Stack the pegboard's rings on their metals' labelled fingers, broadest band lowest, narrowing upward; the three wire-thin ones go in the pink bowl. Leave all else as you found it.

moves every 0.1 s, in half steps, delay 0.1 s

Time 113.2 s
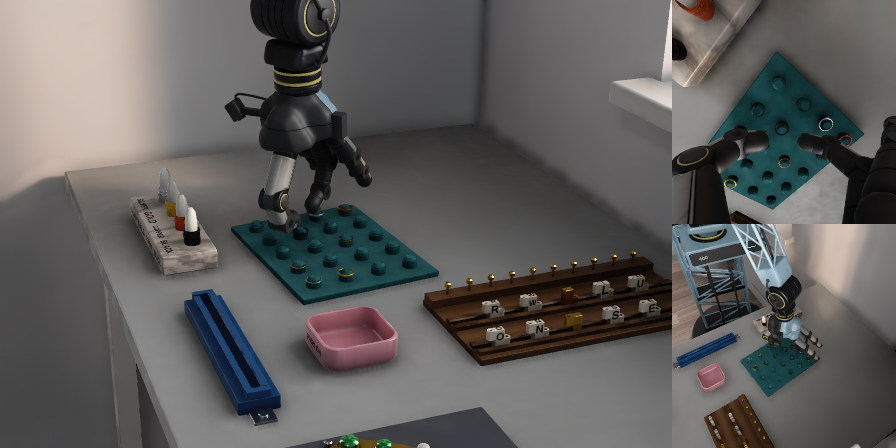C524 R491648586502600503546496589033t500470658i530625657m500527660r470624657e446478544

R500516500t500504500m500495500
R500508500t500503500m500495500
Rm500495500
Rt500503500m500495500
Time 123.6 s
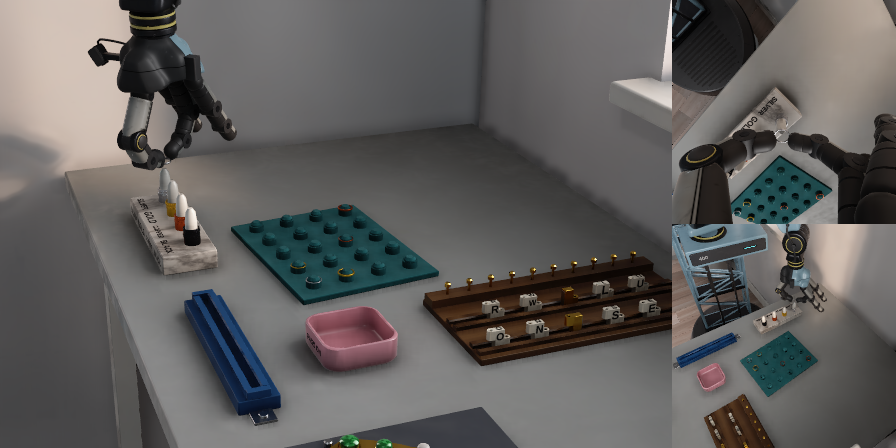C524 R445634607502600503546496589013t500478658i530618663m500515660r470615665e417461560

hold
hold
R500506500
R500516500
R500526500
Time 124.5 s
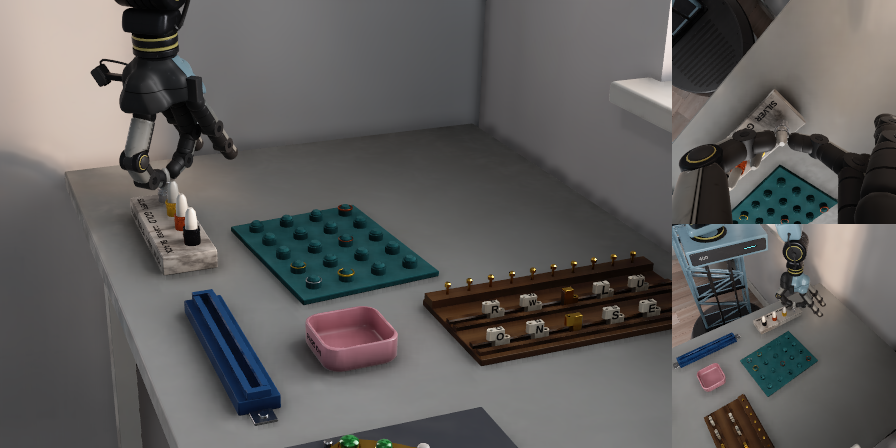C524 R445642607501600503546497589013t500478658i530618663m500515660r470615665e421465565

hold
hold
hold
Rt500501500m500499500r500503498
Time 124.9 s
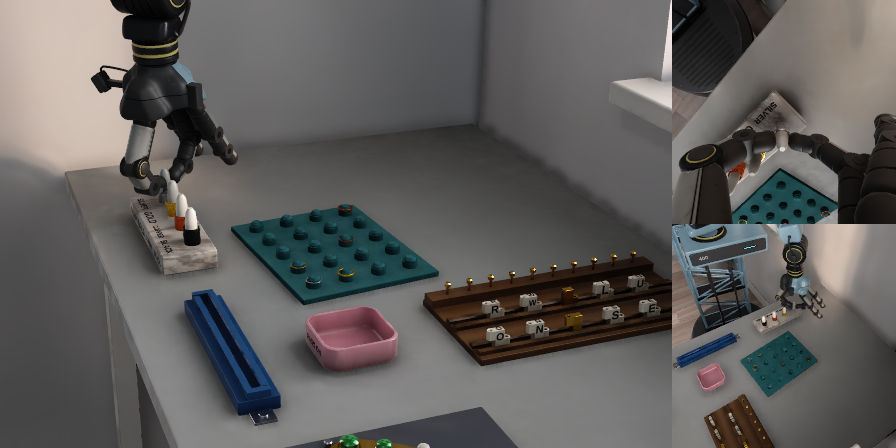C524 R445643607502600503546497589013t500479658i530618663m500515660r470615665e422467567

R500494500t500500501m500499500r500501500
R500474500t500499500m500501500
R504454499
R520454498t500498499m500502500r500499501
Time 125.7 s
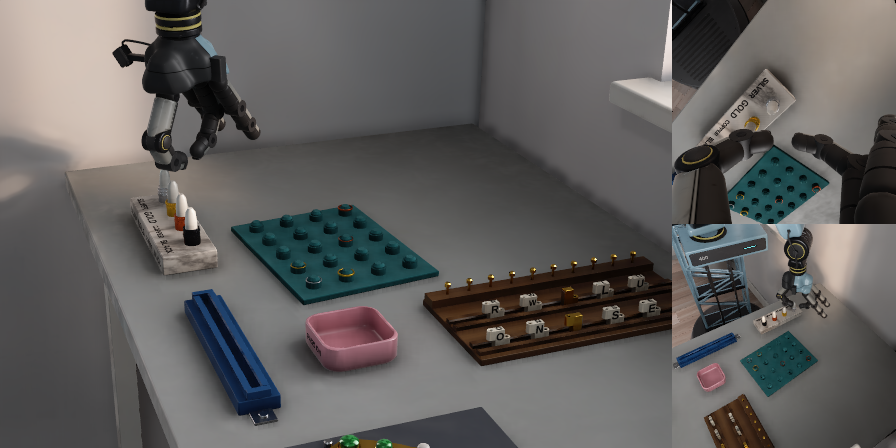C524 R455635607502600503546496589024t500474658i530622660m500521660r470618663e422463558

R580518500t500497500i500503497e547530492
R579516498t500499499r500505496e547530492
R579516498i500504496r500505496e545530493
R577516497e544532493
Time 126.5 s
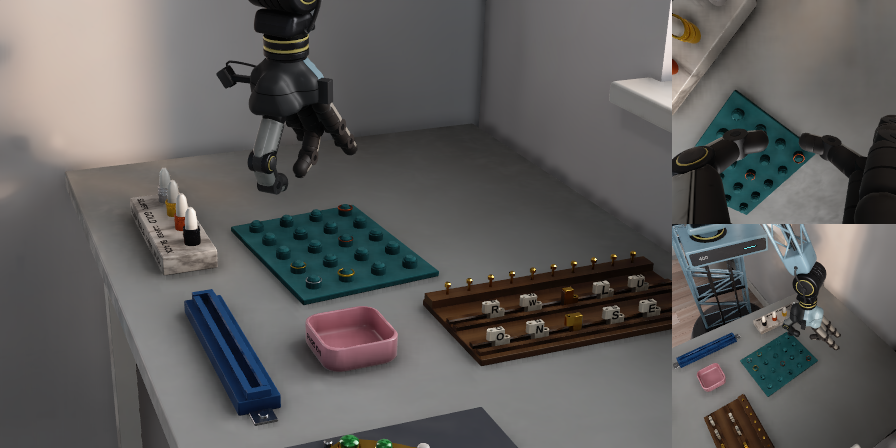C524 R489642607501600503546497589036t500469657i530623658m500529660r470623658e443478554

R575514499e538536494
R565514497e532530496
R549510498e524524497
R526506499e512514500
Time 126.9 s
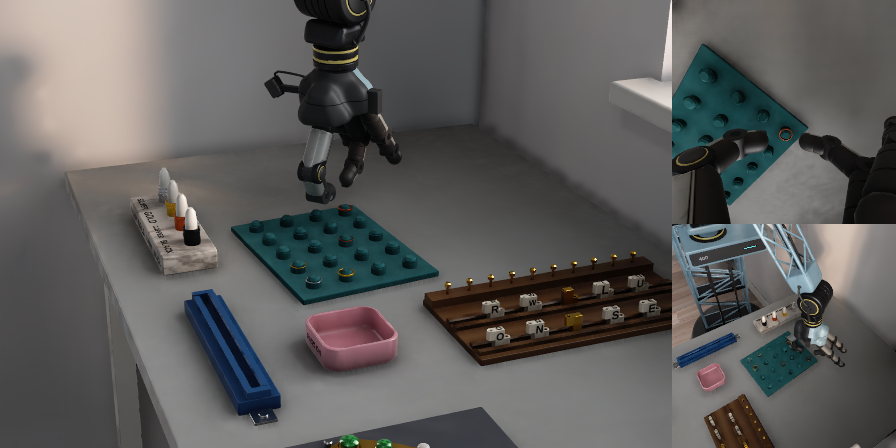C524 R504645606501600503546497589036t500469658i530625657m500529660r470623658e451485552

R510502500e504504501
hold
hold
hold
hold
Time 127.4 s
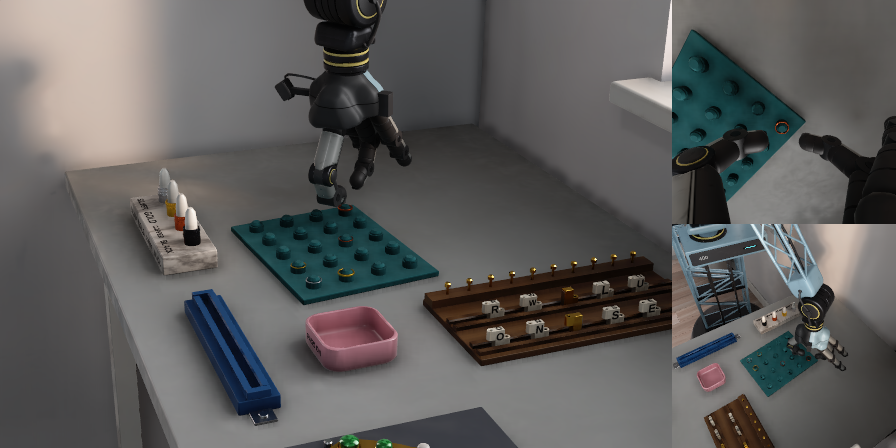C524 R507646606502600503546496589036t500469658i530625657m500529660r470623658e453487552

hold
R500512500t500504501m500496500
R498524500t500505501m500495500
R498526502t500505500m500495500
R498516500t500504500m500495500
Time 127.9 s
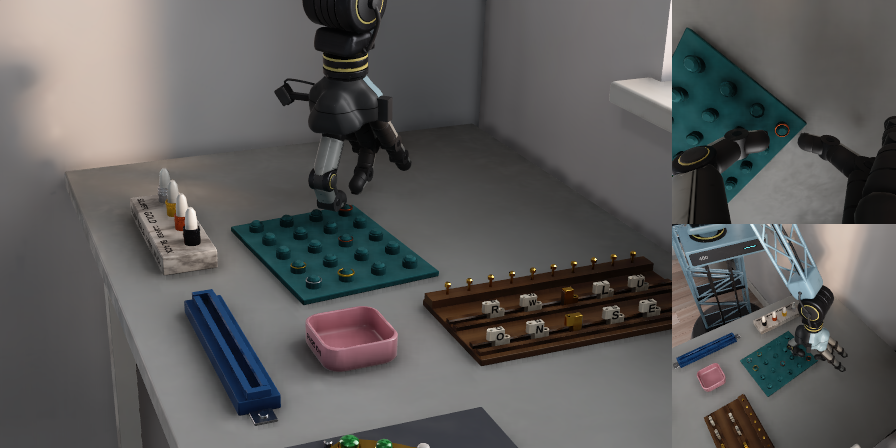C524 R507648606502600503546496589032t500471658i530625657m500526660r470623658e454489553

R500508500m500495500
R500502500t500503500m500495500
Rt500503500m500495500
Rt500504500m500495500
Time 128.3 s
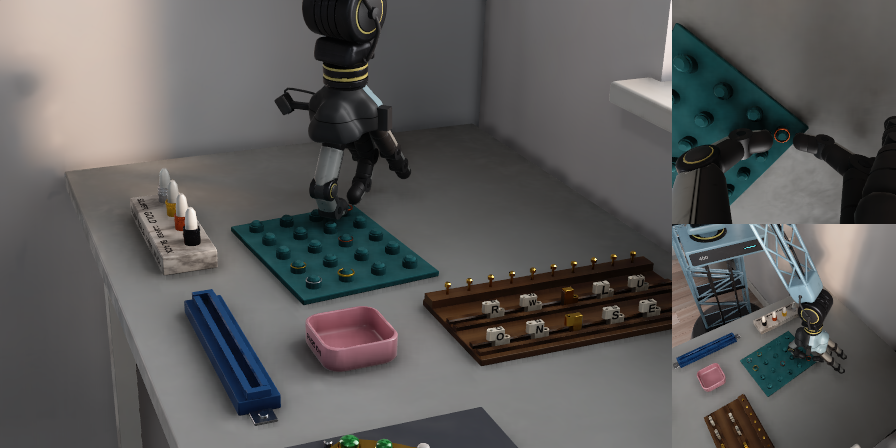C524 R507651606502600503546496589022t500475658i530625657m500520660r470623658e455490553

Rt500504500m500495500
Rt500504500m500495500
Rt500504499m500495500
Rt500500499m500499499
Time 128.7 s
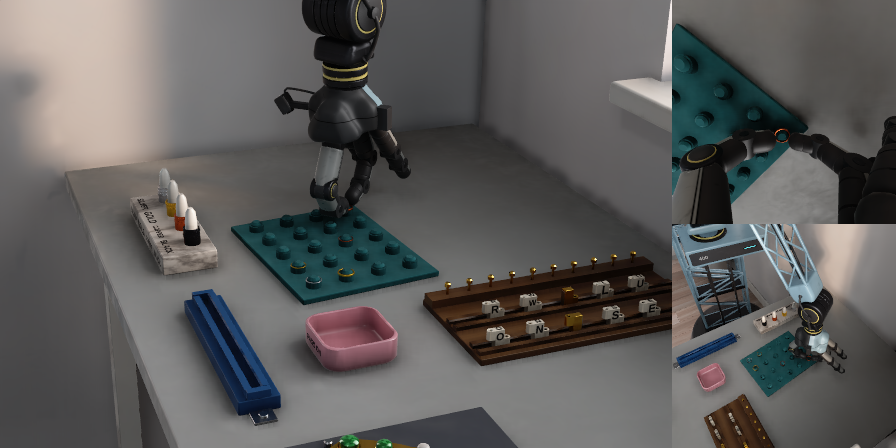C524 R506651606502600503546496589013t500478659i530625657m500515661r470623658e455490553

Rt500500498i500497503m500498498r500499500
R500498500i500495504r500499501
R500496500t500502499i500494505m500497499r500499501
R500496500i500496503m500498499
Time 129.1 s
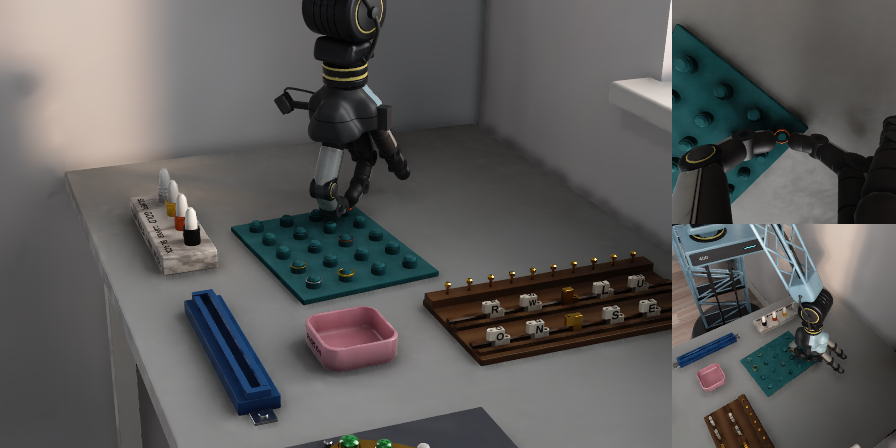C524 R506651606502600503546496589013t500478658i530623658m500515660r470620661e455490553

R500496500
R498494500i500498501
R493478497
R484460493
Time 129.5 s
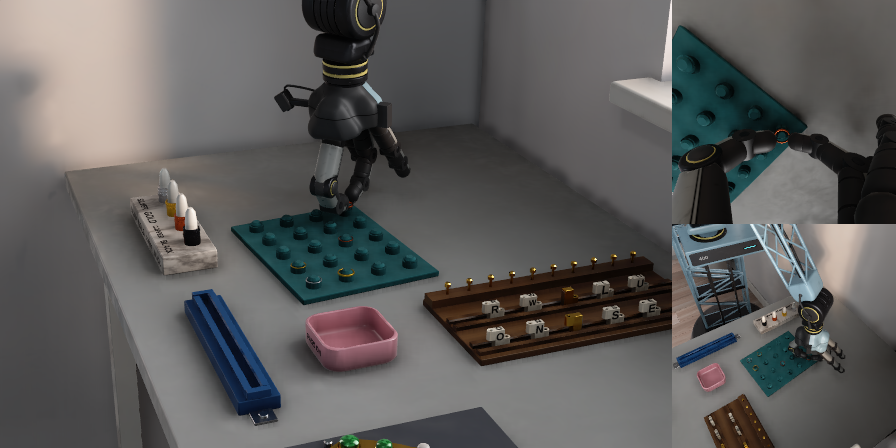C524 R506650606502600503546496589013t500478658i530619662m500515660r470621660e455489553

R457458480
R428468468
R412472461
R406472460
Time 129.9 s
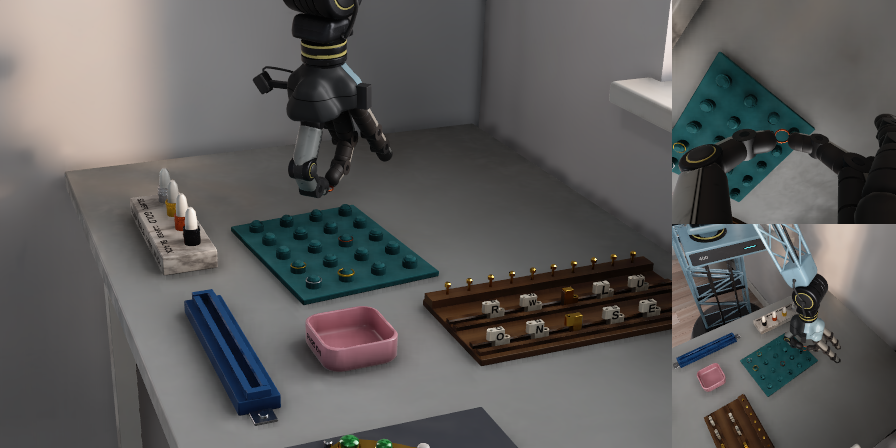C524 R497642603502600503546496589013t500479658i530617662m500515660r470621660e447480550

R404472458
R404472458
R404472458
R404474460
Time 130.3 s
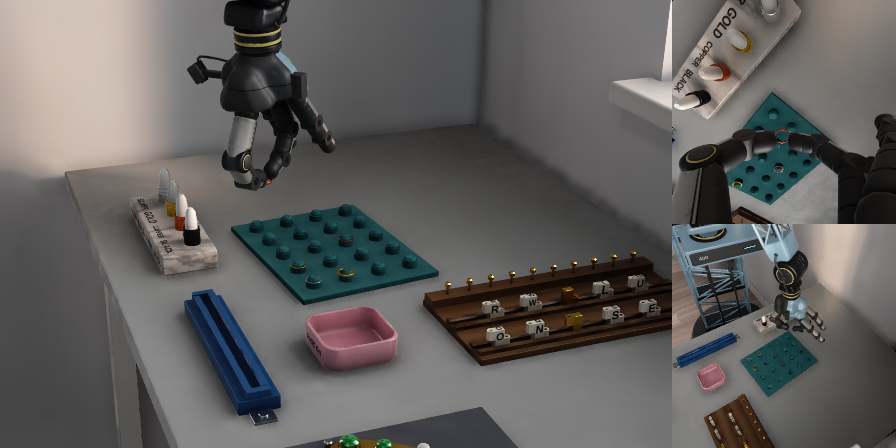C524 R477636594503600504546496589013t500479658i530618662m500515660r470621660e433468547

R409476463
R420482467
R446504476
R473524487
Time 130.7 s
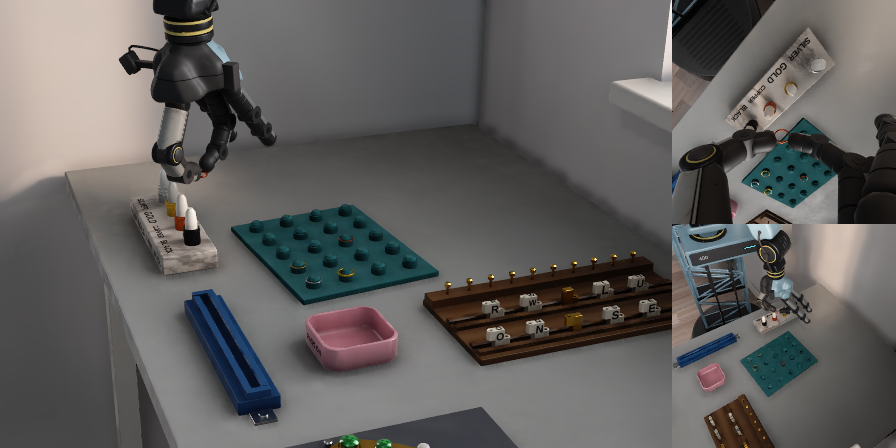C524 R457630586503600504546496589013t500479658i530618662m500515660r470621660e418459543

R491522496
hold
R498500498
R500502500
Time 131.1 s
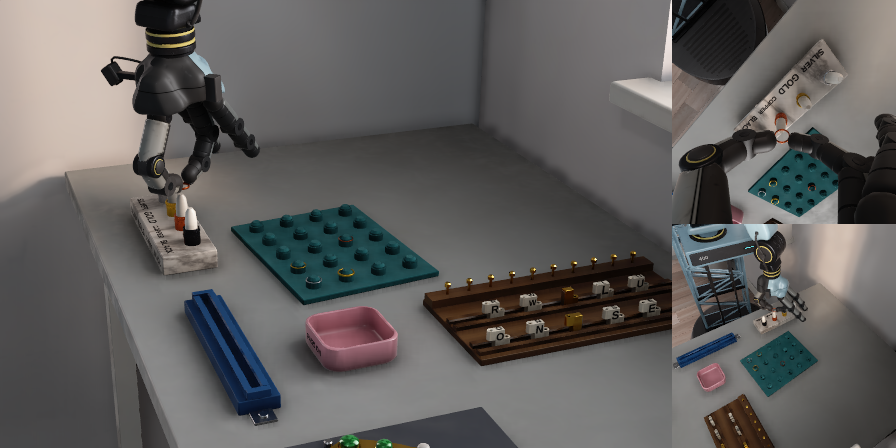C524 R453634584502600503546496589013t500479658i530618662m500515660r470621660e419459545

hold
hold
hold
R500508500
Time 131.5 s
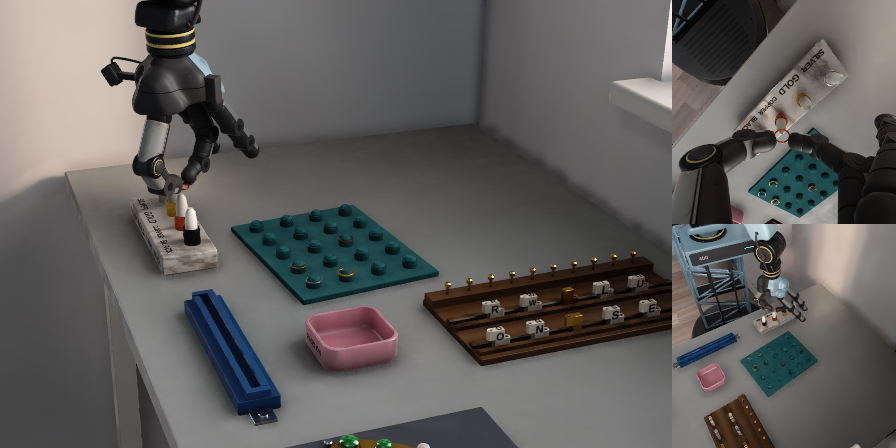C524 R453634584502600503546496589013t500479658i530618662m500515660r470621660e420460545

R500516500
R500526500
R500532500
R500534500
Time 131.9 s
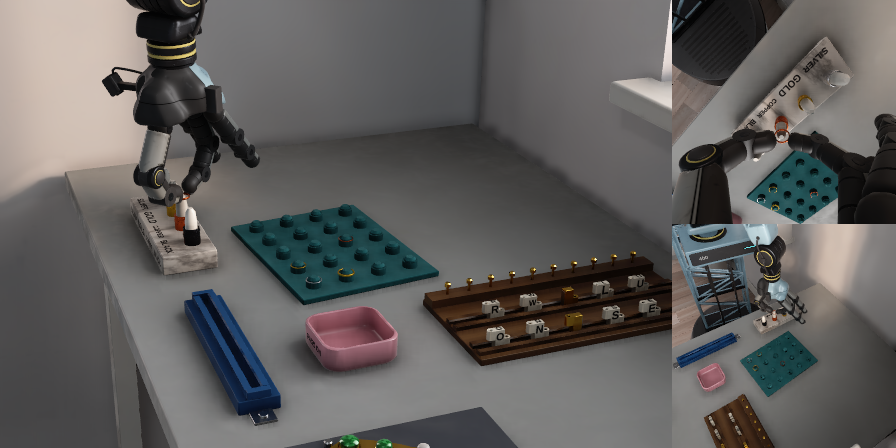C524 R453638584502600503546496589013t500479658i530618662m500515660r470621660e422461547

R500530500
R500516500
hold
R500500500
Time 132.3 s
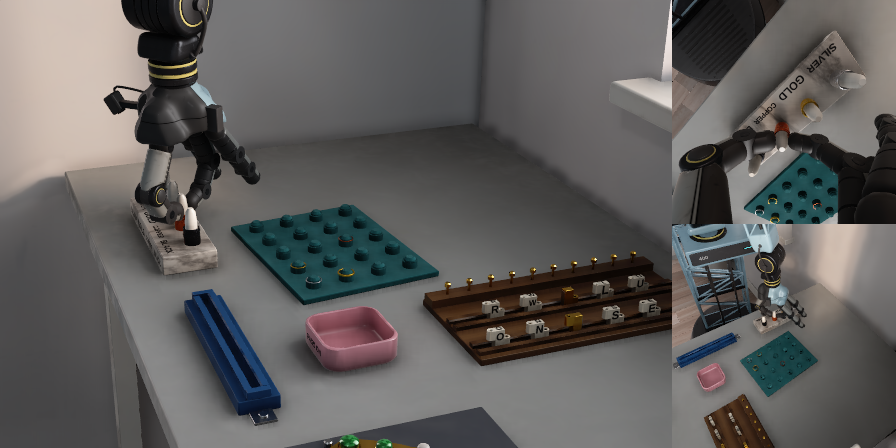C524 R453643584501600503546497589013t500479658i530618662m500515660r470621660e427465552

hold
Rt500501500r500499500
R500498500m500499500r500499500
R500492500t500499500m500501500r500501500
R500468500e480482469
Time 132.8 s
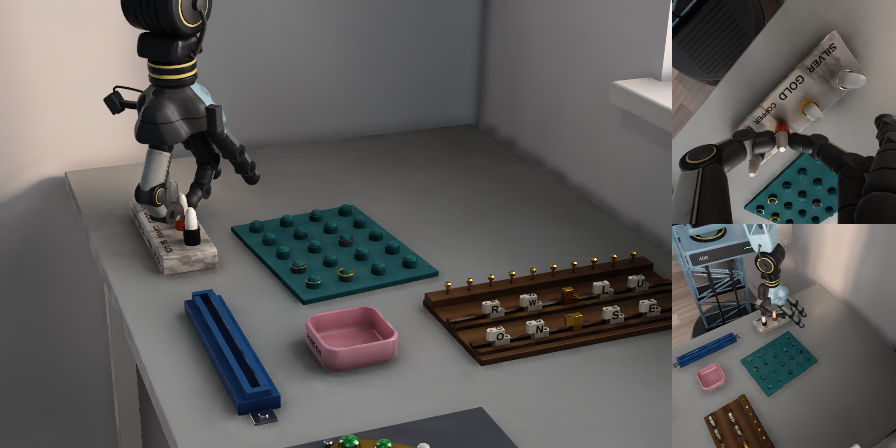C524 R453643584502600503546496589013t500479658i530618662m500515660r470620661e427465552

R505444497t500499500m500502500e463472450
R524444485t500498500m500502500r500499501e468474443
R544460475500498500500t500496500i500503498m500506500r500501499e489488447
R565488467500496500500t500493500i500505496m500509500r500502498
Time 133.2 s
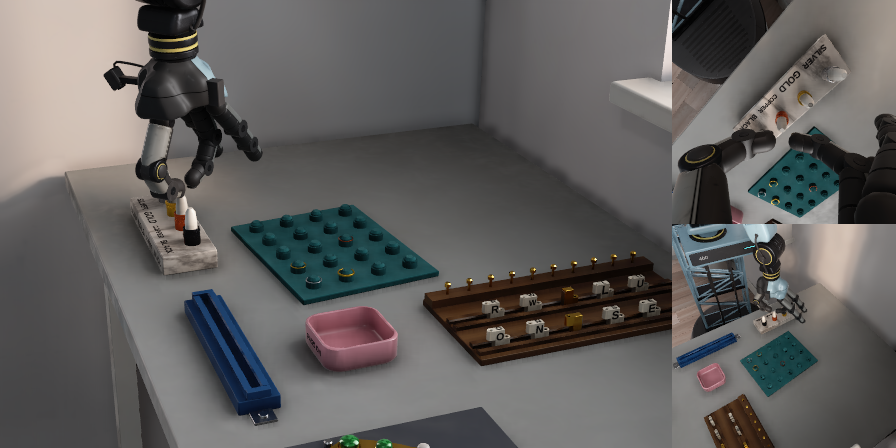C524 R455634583502600503546496589015t500478658i530618662m500516660r470621660e421460543

R574510461500496500500t500490501i500505496m500511500r500503497
R578524460500494500500t500493500i500504497
R575524458498494500500t500497500i500503498
R575524458500494500500t500500499
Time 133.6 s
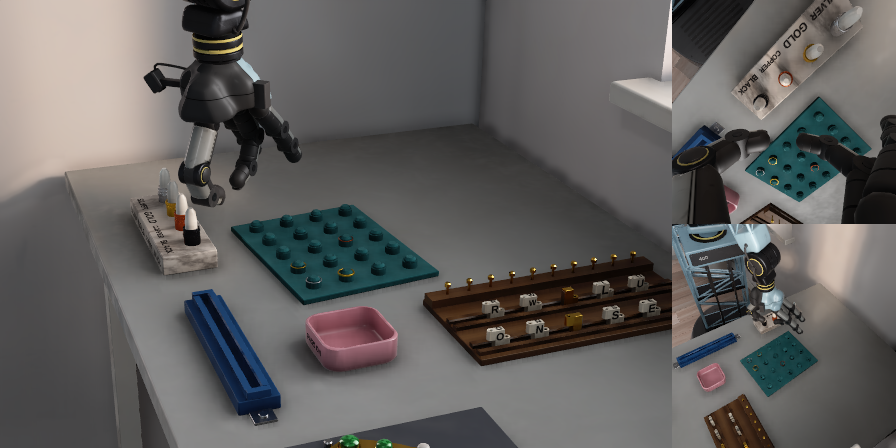C524 R470634575502600503542496590034t500470659i530623658m500526660r470624658e428463535

R576524460500494500500
R575524458500494498500
R575522458500494498500
R575522458500494498500
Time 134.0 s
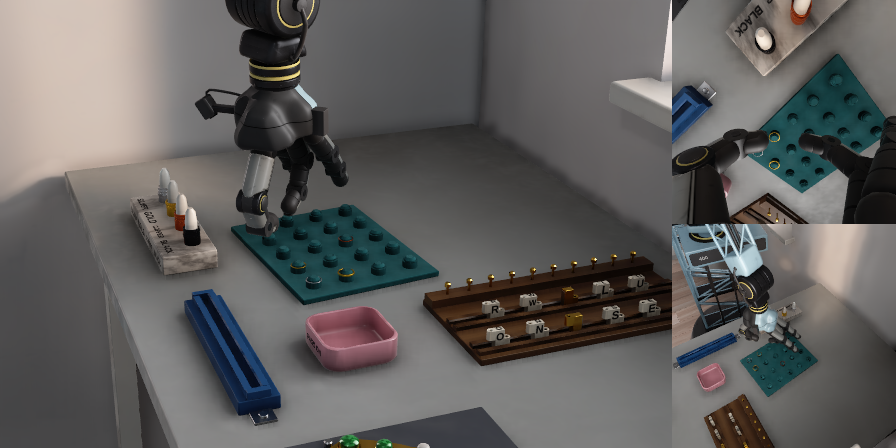C524 R487640566501600503538496592035t500469658i530625657m500528660r470624657e439471527

R574524461500494498500
R565520467
R550516474500498498500
R529508484
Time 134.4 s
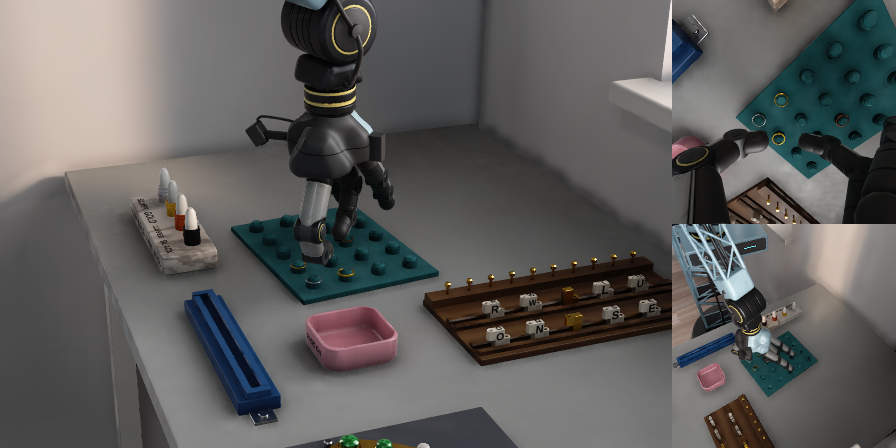C524 R502645557501600503534497594035t500469658i530624657m500528660r470624657e447479520

hold
R500500500
hold
hold
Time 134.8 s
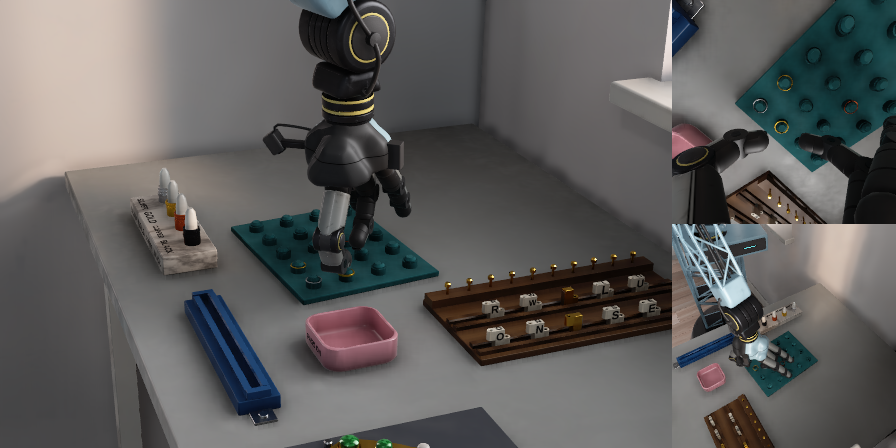C524 R506646555502600503534496594035t500469658i530624657m500528660r470624657e449481519

hold
hold
R498512502t500504500m500496499
R496524503t500506500m500495499
R498526502m500495500
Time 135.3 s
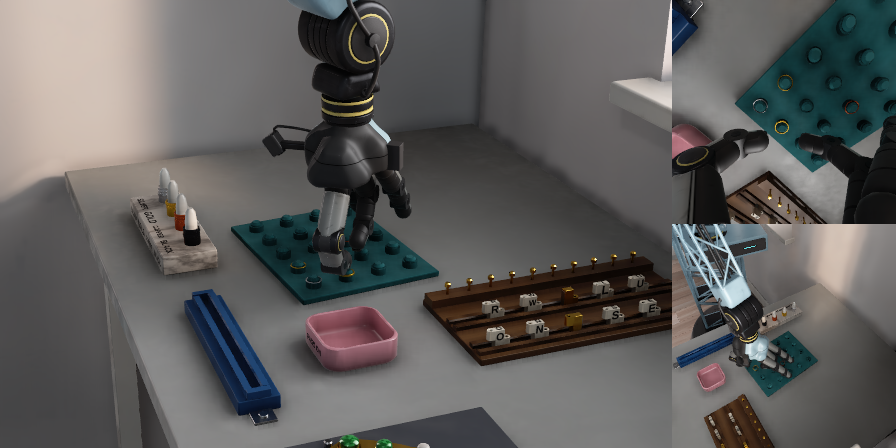C524 R506647555502600503534496594035t500470658i530624657m500528660r470624657e450481519

R500516498m500495500
R500506498t500502500m500495500
Rt500502500m500495500
Rt500503500m500495500
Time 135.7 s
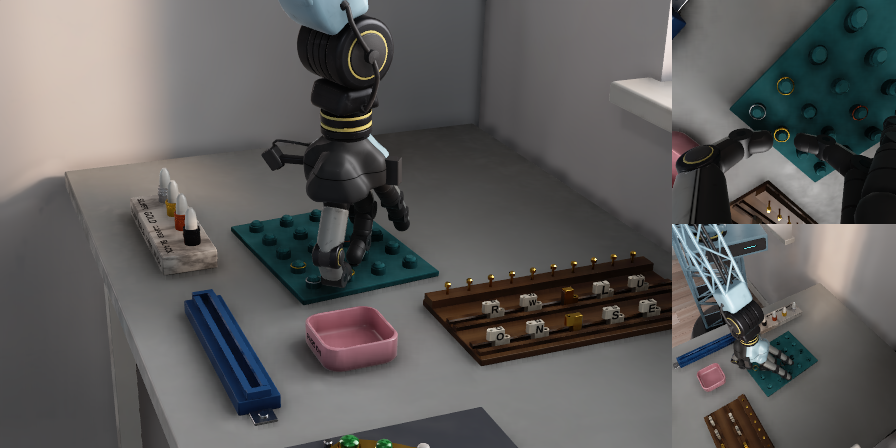C524 R506651555502600503534496594023t500475658i530624657m500522660r470624657e452484520

Rt500504500m500495500
Rt500504500m500495500
Rt500504500m500495500
Rt500504500m500495500
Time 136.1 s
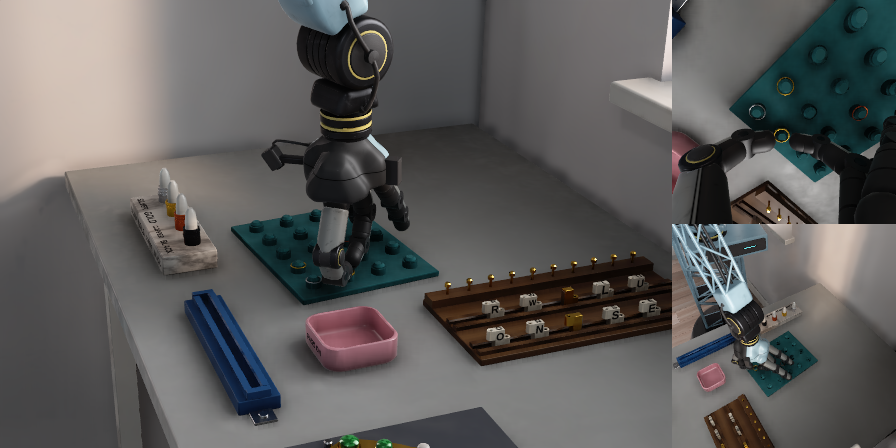C524 R506651556502600503534496594014t500478658i530624657m500516660r470624657e452484520

Rt500500499i500499501m500499499r500500501
Ri500497503r500497503
R500498500i500496503r500496504
Rt500502499i500497502m500497499r500495504
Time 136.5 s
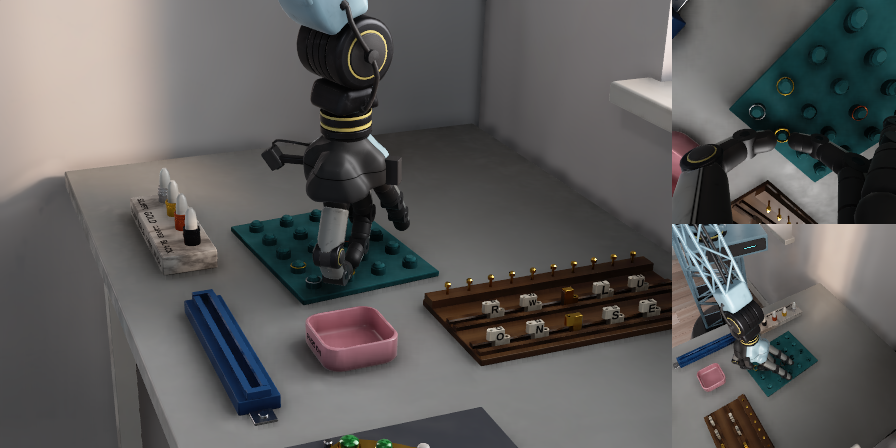C524 R506651556502600503534496594013t500479658i530624658m500515660r470624657e452484520

R500496500
R500496500i500498502
R498494500r500499501
R495478503
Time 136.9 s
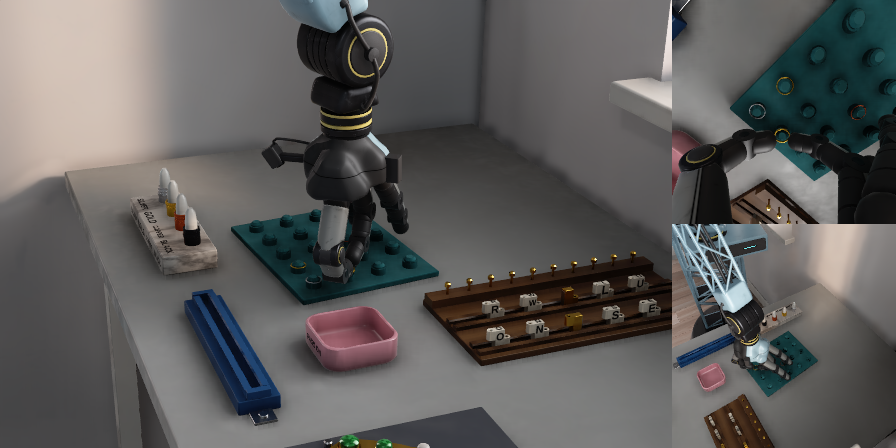C524 R506650556502600503534496594013t500479658i530621660m500515660r470619662e451483520

R486460509
R462460526500502500500i500500499
R438472545
R422478557500504502500i500500499
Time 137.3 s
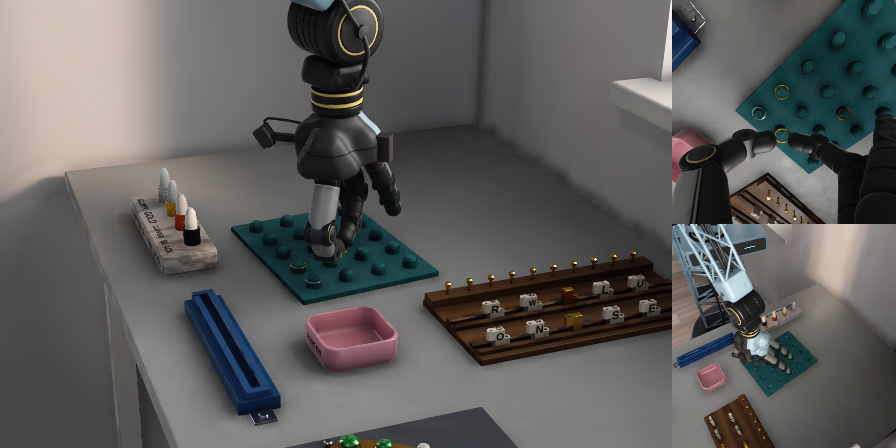C524 R502643558502600503535496594013t500479658i530618663m500515661r470618662e446478521

R414476560500506502500
R412476561500506500500
R412478561500506500500e454466544
R414478560500506502500
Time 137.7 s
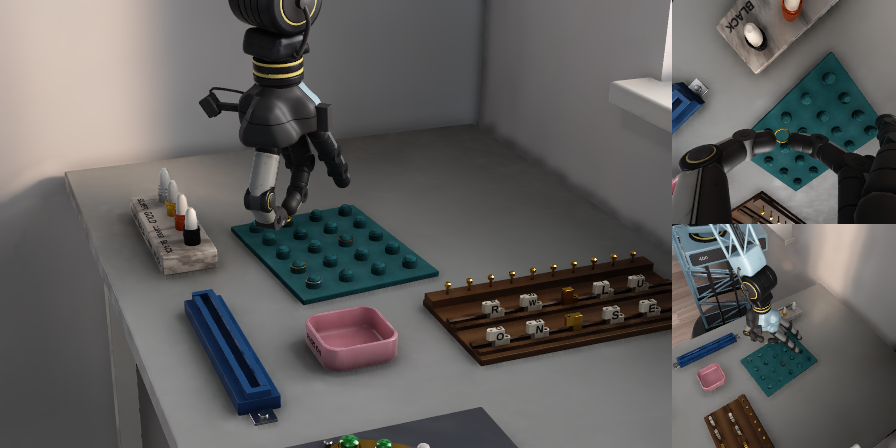C524 R484638571502600503538496592013t500479658i530618662m500515661r470618662e436469532

R416476558500506502500
R415476562500506502500
R415478562500506502500
R420480557500506502500
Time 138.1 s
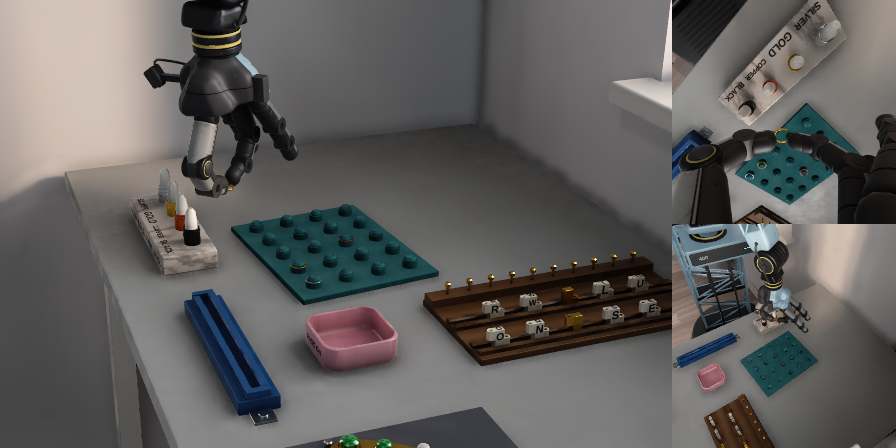C524 R465633584502600503542496590013t500479658i530618662m500515661r470618662e425462541

R426486550
R450506535500502502500
R475524517
R491522506
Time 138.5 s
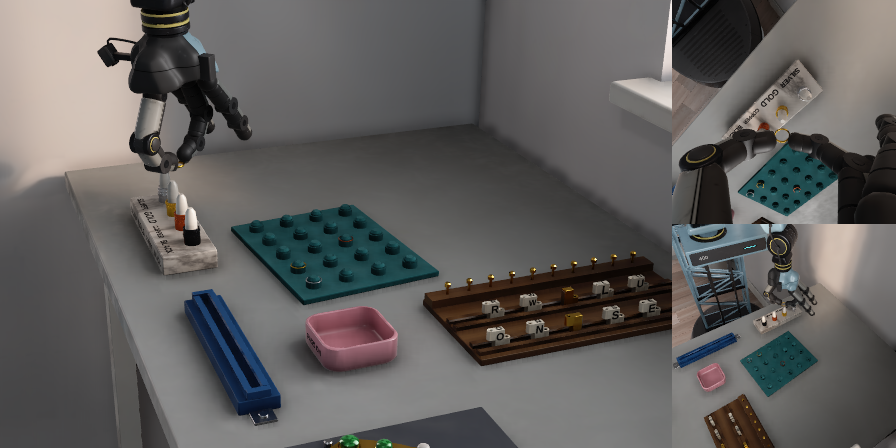C524 R450631595502600503545496589013t500479658i530618662m500515661r470618662e417459550

R496510501
hold
hold
hold
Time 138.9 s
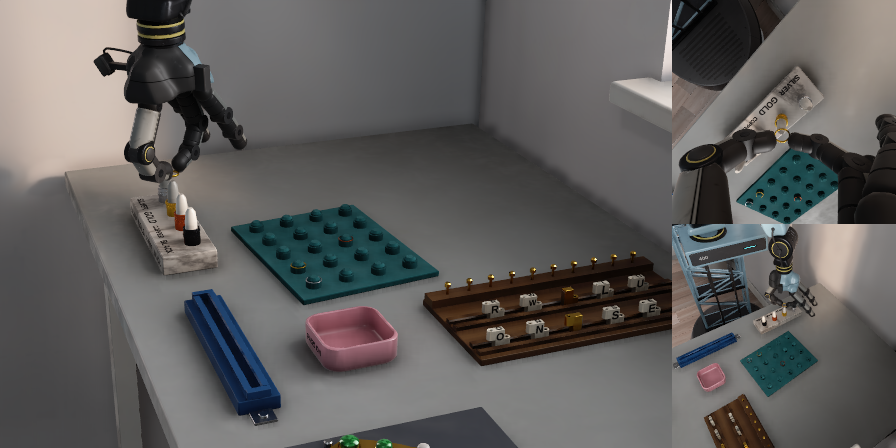C524 R449634596502600503545497589013t500479658i530618662m500515661r470618662e419460552

hold
hold
R500506500
R500514500
R500526500
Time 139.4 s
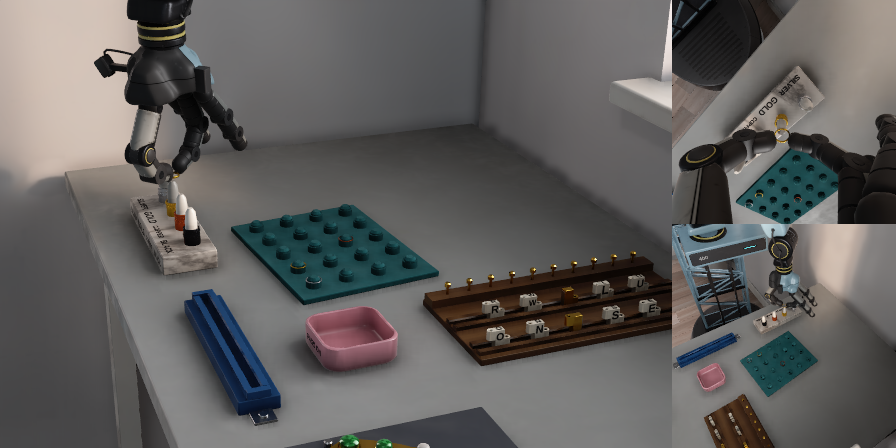C524 R449635596502600503545497589013t500479658i530618662m500515661r470618662e419461552

R500534500
R500534500
R500528500
R500518500
